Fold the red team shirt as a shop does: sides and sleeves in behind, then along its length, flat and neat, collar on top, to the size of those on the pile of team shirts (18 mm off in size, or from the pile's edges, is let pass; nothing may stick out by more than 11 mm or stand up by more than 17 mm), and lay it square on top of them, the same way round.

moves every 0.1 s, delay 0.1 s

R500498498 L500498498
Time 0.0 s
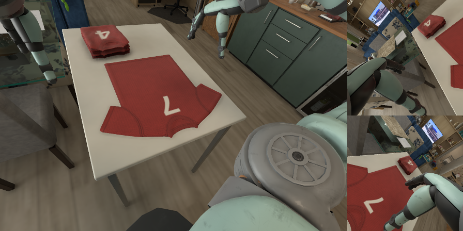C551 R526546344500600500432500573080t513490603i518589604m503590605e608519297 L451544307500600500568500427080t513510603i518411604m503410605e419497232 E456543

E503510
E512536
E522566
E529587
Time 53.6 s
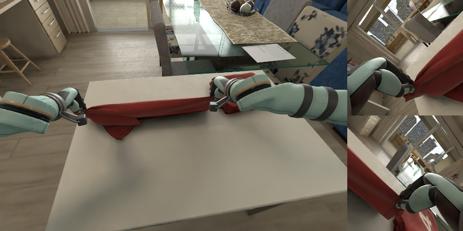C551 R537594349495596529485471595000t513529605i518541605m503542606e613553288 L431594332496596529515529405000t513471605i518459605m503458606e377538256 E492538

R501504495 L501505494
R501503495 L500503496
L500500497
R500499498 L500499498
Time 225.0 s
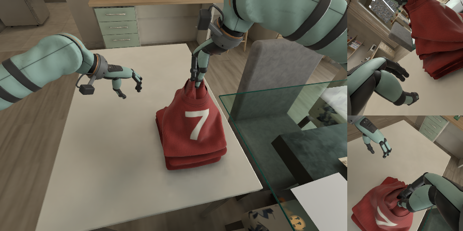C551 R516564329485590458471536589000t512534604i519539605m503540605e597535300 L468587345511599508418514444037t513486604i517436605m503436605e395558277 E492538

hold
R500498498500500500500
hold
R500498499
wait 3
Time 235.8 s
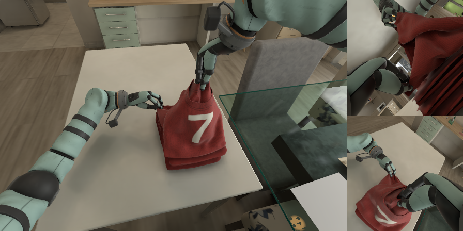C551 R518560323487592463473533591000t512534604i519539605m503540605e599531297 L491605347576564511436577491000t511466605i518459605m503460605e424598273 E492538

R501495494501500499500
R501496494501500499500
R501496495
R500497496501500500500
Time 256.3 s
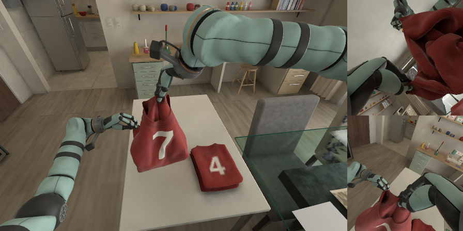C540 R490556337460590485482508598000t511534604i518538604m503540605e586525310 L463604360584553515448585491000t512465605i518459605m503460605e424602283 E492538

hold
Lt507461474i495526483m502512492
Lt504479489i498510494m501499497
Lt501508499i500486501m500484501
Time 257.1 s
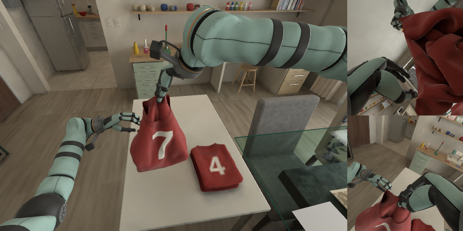C540 R490556337460590485482508598000t511534604i518538604m503540605e586525310 L463604360584553515448585491036t513485604i518437605m503436605e424602283 E492538

Lt500501500i500498500
hold
hold
hold
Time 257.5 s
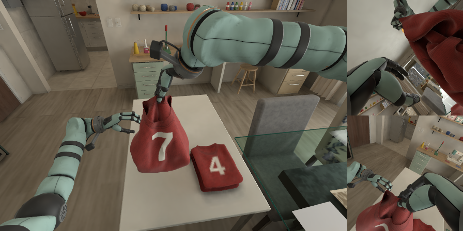C540 R490556337460590485482508598000t511534604i518538604m503540605e586525310 L463604360584553515448585491044t513489604i517432605m503432605e424602283 E492538

hold
hold
hold
hold
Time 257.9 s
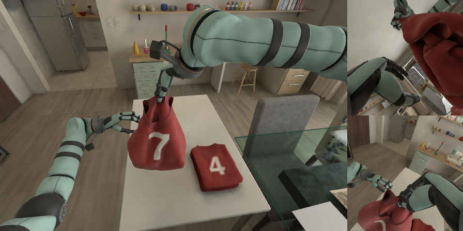C540 R490556337460590485482508598000t511534604i518538604m503540605e586525310 L463604360584553515448585491044t513489604i517432605m503432605e424602283 E492538

hold
hold
hold
L499498498500499501500
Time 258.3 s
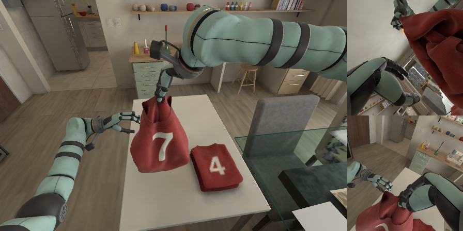C540 R490556337460590485482508598000t511534604i518538604m503540605e586525310 L463604360584553515448585491044t513489604i517432605m503432605e424602283 E492538

L497497497
L493497496499499502500
L487496494499498503500
L483494492499497504500
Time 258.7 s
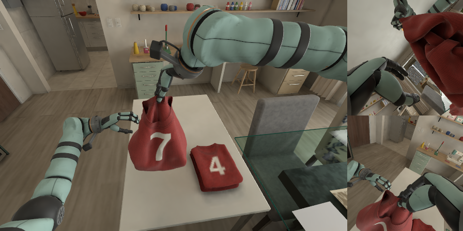C540 R490556337460590485482508598000t511534604i518538604m503540605e586525310 L461604360582555516446583489044t513489604i517432605m503432605e423603282 E492538

L480493490499497505500
L478494489499497505500
L477494489499497505500
L477493490499497506500
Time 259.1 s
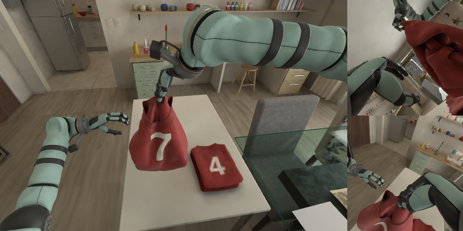C540 R490556337460590485482508598000t511534604i518538604m503540605e586525310 L451602356577561519440579485044t513489604i517432605m503432605e417605277 E492538

L477493490498496506500
L478494490498496505500
L481495491499497504500
L485495492499498504500
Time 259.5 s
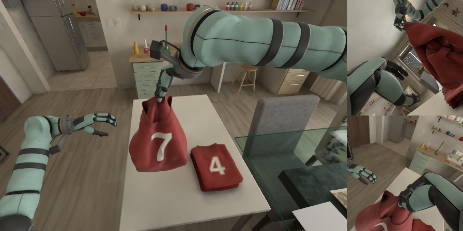C540 R490556337460590485482508598000t511534604i518538604m503540605e586525310 L441600352570568522435573479044t513489604i517432605m503432605e409606272 E492538

L489495494
L494497496500499501500
L498498498
hold
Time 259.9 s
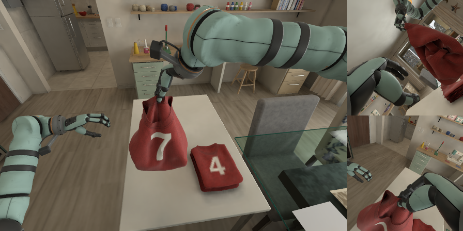C540 R490556337460590485482508598000t511534604i518538604m503540605e586525311 L437599350567571523433571477044t513489604i517432605m503432605e405605270 E492538

hold
hold
hold
hold
L501499499
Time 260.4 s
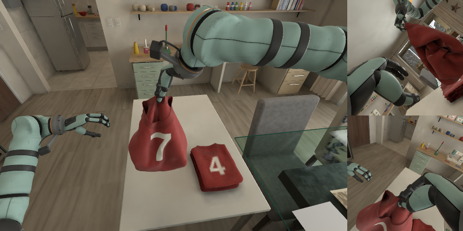C540 R490556337460590485482508598000t511534604i518538604m503540605e586525310 L437599350567571523433571477044t513489604i517432605m503432605e405605270 E492538

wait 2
L501498499
hold
R500498499500499500500
R500498499501498500500
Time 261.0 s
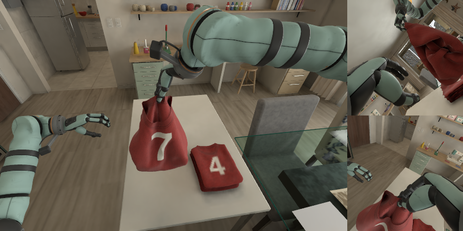C540 R490556337460590485482508598000t511534604i518538604m503540605e586525311 L437599351567571523433571477044t513489604i517432605m503432605e405605270 E492538

R500499499503496500500
R500499499504493500500
R501498500505491500500
R500498500506489500500
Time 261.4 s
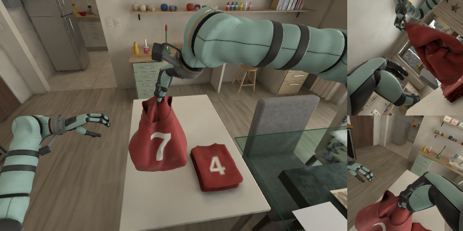C540 R490556337461591486475504597000t511534604i518538604m503540605e587527311 L437599351567571523433571477044t513489604i517432605m503432605e405605270 E492538

R500499500507488501500
R500499500507487501500
R500498501507487500500
R499498501507487500500
